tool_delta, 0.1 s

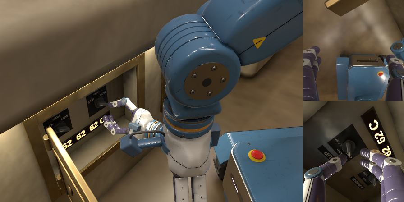R -118 560 647, -82 6 57, -26 85 -46, 25, tips 0 -22 145, 12 21 147, -12 21 147. L 49 373 256, 2 100 7, -12 -7 99, 126, tips 0 75 145, 12 -74 147, -12 -74 147. Camera 891, 1 62 78, 100 -1 0

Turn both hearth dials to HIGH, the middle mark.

R504492517510504496493t500505500i500494500m500494500 L500500500500500500500
